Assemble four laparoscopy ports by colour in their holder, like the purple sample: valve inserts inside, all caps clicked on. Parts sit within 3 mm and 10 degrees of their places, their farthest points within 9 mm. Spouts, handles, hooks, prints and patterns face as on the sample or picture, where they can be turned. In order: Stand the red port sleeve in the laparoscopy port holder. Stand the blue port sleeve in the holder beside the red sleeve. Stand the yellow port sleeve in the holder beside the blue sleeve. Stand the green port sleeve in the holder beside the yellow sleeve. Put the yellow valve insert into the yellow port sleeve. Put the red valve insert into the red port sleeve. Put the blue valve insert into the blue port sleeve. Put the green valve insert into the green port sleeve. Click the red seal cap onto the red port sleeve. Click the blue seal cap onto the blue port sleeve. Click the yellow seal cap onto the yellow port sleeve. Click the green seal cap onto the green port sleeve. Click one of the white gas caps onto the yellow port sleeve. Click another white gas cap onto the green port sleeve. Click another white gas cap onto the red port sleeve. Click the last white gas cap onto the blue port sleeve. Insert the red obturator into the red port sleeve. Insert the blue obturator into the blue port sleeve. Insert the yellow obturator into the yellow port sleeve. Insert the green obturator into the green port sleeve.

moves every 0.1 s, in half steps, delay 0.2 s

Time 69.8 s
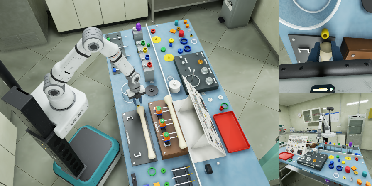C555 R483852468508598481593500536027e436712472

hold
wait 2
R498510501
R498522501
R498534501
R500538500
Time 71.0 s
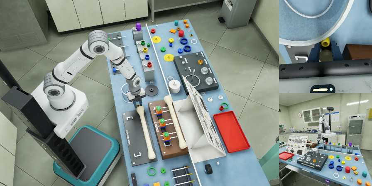C555 R483860468508598480593500536027e442718474

R500500500500500500473
hold
R500502500
hold
hold
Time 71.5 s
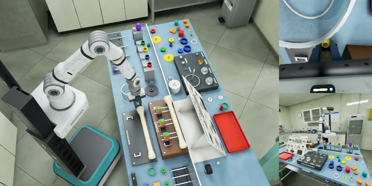C555 R483860468508598480593500536021e442718474

hold
R500486500
R498466501
R500436509500496500500
R503416519499492498500
R508408538499484498500
R510412555498478496500
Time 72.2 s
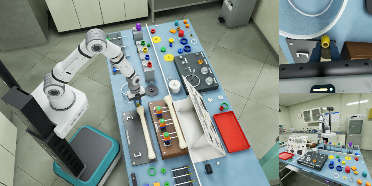C555 R483854469508598481593499537021e438714473

R512418574498472496500
R512426583497468495500
R513432589497466495500
R514438591497464495500
R515442593498464496500
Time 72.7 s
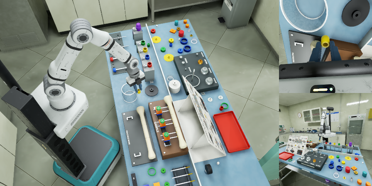C555 R486830486517597481581497558021e420701480

R513448594498462496500
R514452596497462495500
R515458598497462495500
R515466598497462495500
R514474596497462495500
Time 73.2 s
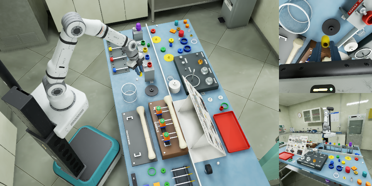C555 R489817508525596485561496579021e414699486

R512480597497462495500
R513482598497462495500
R513488598497462495500
R512496597499464494500
R512502597499464494500
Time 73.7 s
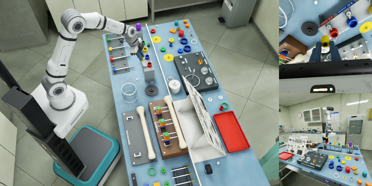C555 R492810533533594492530497595021e412701494

R512506597497462495500
R511510598497462495500
R512518595499464494500
R510528578500470496500
R507538559498476496500
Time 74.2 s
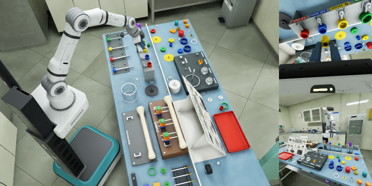C555 R496811561539592503494499600021e416709507

R504538531499486498500
R500530513
hold
R499504498
hold
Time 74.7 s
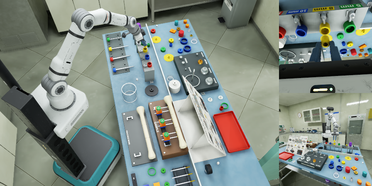C555 R497820571540591508480500598021e419715513

hold
R500510500
R500522500
R498524501
R497518499
R492508497
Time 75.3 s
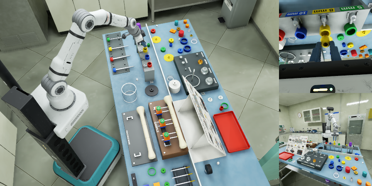C555 R497823571540591508480500598021e420716514

R492504497500500504500
R495502498498500510500
R502504499496500515500
R506506499496500518500
R507506501496500520500
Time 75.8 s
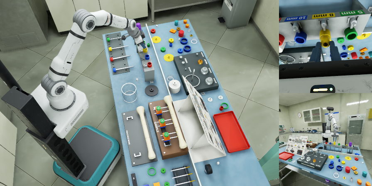C555 R496825571536593507480500598021e421718514

R503504501
hold
R497500499500500500500
hold
hold
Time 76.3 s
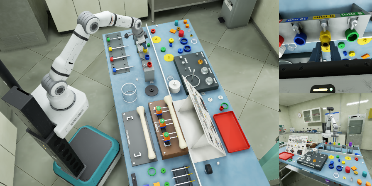C555 R497826571526596505480500598021e424721515

R502506499498500505500
R503510501498500510500
R504514500498500510500
R502512499
R499508498
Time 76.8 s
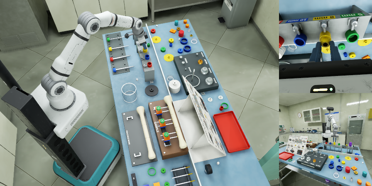C555 R497827571522597504480500598021e426723515

R499504498500500500510
R500504500
hold
hold
hold
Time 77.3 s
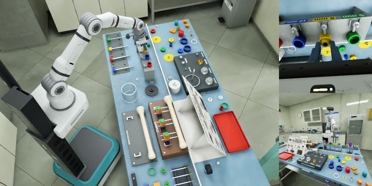C555 R497829571521598504480500598031e426724516

hold
R499486498
R500474496500498500500
R511468481498492501500
R527474464495486503500
R547482446491478504500
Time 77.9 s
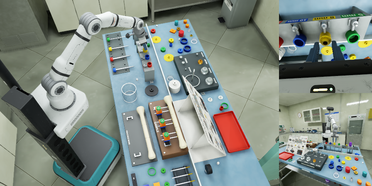C555 R497827571521598504480500598031e426723515

R559490430489472505500
R568492421489468505500
R571490418487466506500
R570490416487464504500
R570492416487464504500
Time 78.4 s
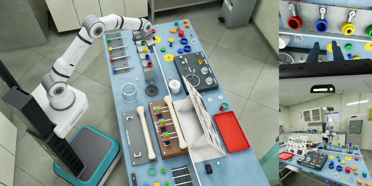C555 R511822555516599500458506590031e434724506

R571492418487466506500
R571492418487466506500
R571490418487466504500
R570490416487466504500
R570490416487466504500
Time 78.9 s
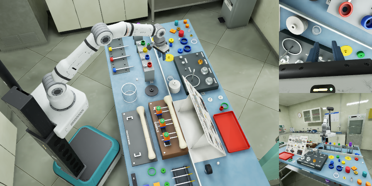C555 R529820533512599493431513572031e444732498

R569492419487466506500
R559494430489472505500
R548494445490476503500
R534494461494484501500
R521496476496490502500
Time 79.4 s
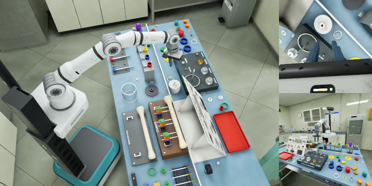C555 R545818513510599486414515548031e454745491

R510500488498496501500
hold
hold
hold
hold
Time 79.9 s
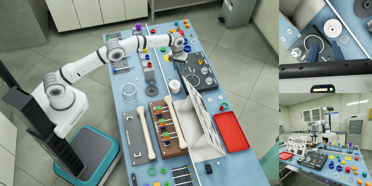C555 R549817509510598484411516542031e456748490

B502500499
B507500497
B512500495
B517500491
B522500487
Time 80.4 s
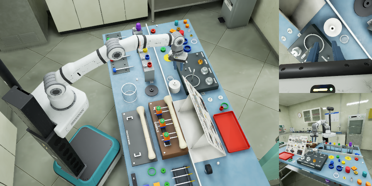C555 R550817510510598484411516542031e457748491

B527499484
B531499482
B535498480
R500500500 B540498479
B543497478
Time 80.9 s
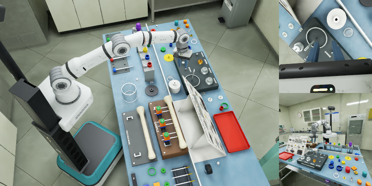C555 R560817516509598484412516545031e466748501

B546497478
B548496478
B550496480
B551495482
B552495484
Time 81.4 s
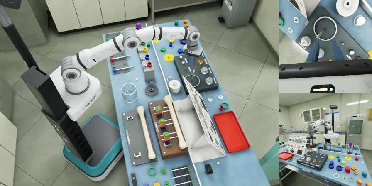C555 R577817520508598483416516553031e482748512

B552495487
B552495490
B551494491
B551494491
B549494492
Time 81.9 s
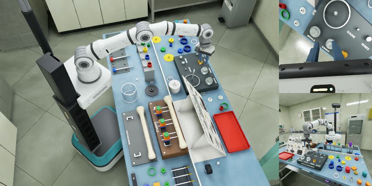C555 R595817524507598482421516560031e500748525

B547493492
B544493494
B541493496
B537492499
B533492500
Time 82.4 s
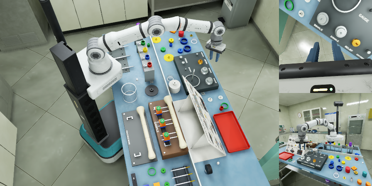C555 R612817527505598482426516565031e517748535

B529492503
B524491505
B519491508
B513491510
B508490511
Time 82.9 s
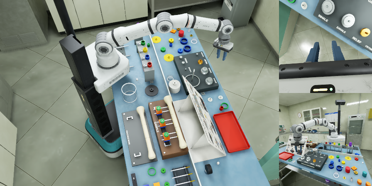C555 R622817530504598482428516568031e528748541

hold
hold
hold
hold
hold
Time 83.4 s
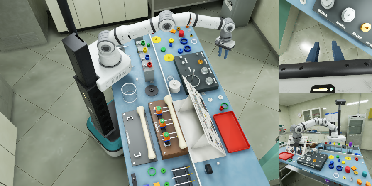C555 R624817534505598482427516567031e529748544

hold
R497504486498494501497 B500500500
R497512468497488504500
R497522441494480505500
R493530419492472506500
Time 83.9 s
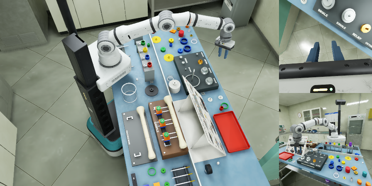C555 R624818532505598481425516565028e530748544

R491534402491466509500
R492538399489464510500
R495540395487462511500
R492538394487462511500
R492538394489462510500
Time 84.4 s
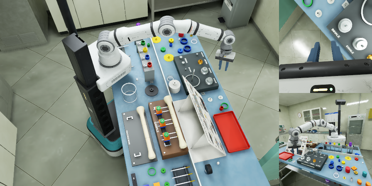C555 R623827507503596474408514538028e530751533

R494540394488462508500
R495540395488462508500
R492540394487462509500
R495538395487464511500
R494540398489464510500
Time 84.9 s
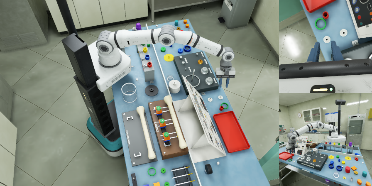C555 R621837480506594465400507504028e530758521

R496544415490470507500
R496546437493476504500
R496542466495486503500
R499532485
R501518497
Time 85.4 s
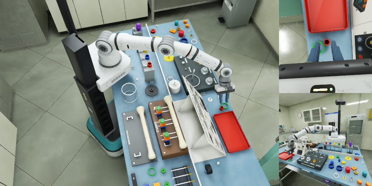C555 R619849461509591460402501480028e530768512

hold
hold
hold
R499510498
R499522498
R498534496
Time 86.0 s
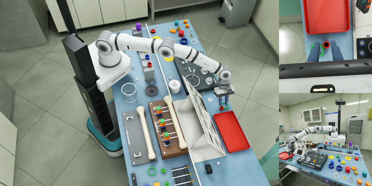C555 R620851460509591460402500480028e530771512

R499536498
R497530499
R500518500
R500508500
hold
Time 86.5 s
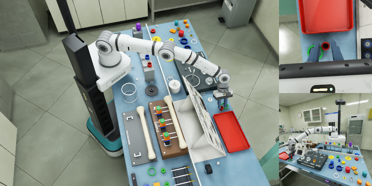C555 R619859460509591460402500480028e531776511

R500502500
hold
R500500500500500500472
R500500500
hold
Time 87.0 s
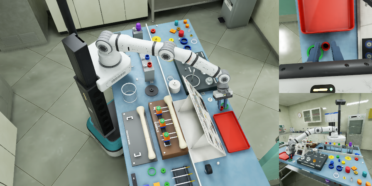C555 R619860460509591460402500480024e531777511

hold
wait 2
R500482500
R498460501
R492430506502506499500
R481414516502514499500
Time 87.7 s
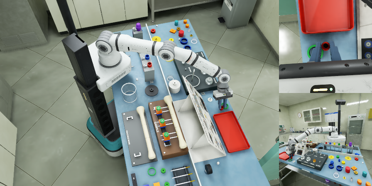C555 R619856460509591460402500480021e531774512

R465414529504524498500
R451428540504534500500
R443442546506538499500
R440454550505540497500
R436458550505540497500
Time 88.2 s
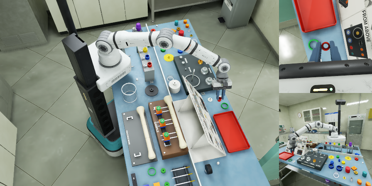C555 R610837468502592462400503502021e526750515

R432460552505540497500
R430460553506540499500
R429462555506542499500
R425464555505542497500
R421466557505540497500
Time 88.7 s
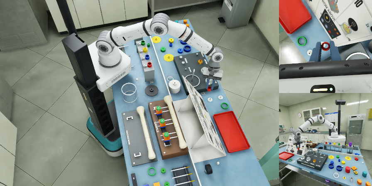C555 R593827481492594467407505537021e518730521

R415466558506540499500
R412466562506540499500
R406470562505540497500
R402472564505540497500
R400476563506538499500
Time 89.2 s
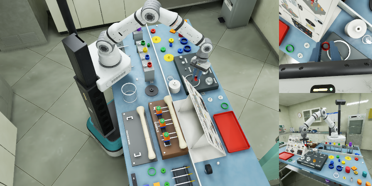C555 R571819496484596476426505567021e504712528

R400478563506534499500
R399482562504532500500
R398486560504532498500
R397490558504530498500
R396494556504526500500
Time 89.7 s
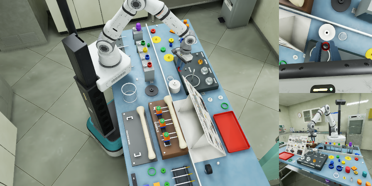C555 R548814511481597484447503585021e490700532

R394496557504524500500
R395500554504522498500
R395502554504522498500
R396504552504520500500
R409516545503518501500
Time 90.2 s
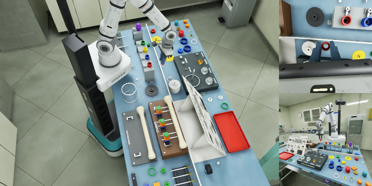C555 R518814526480598492469502595021e467689539

R427528537502514499500
R455532522
R480526510
R495516503501502502500
hold
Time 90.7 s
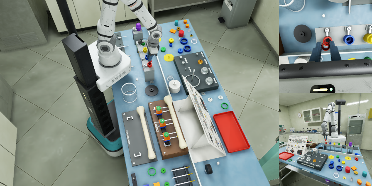C555 R502820534480598495479500598021e461687541

hold
hold
R502512504
R504524507501500497500
R503526505
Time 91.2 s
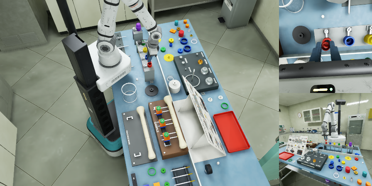C555 R502821535479598496480500598021e463687541

R498518501500500500500
R493510499499500503500
R490504498498500505500
R495500498498500510500
R500502500496500515500
